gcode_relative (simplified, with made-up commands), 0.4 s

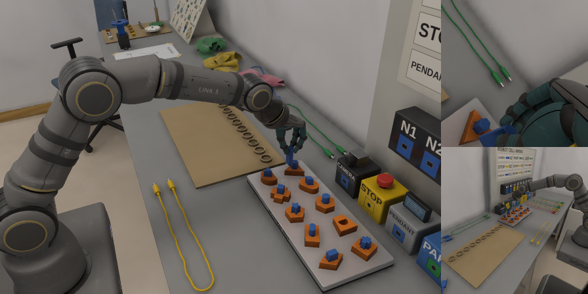R 631 73 111, 1 -1 -100, 99 14 1, 7, tips 13 29 104, 20 48 105, 5 49 105. Base. Camera 250 -578 635, 25 79 -56, 93 -35 -7

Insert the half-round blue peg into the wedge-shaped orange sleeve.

G91 G1 X6.2 Y-66.7 Z0.6 A-0.3 B-0.9 C-28.0 S0.0
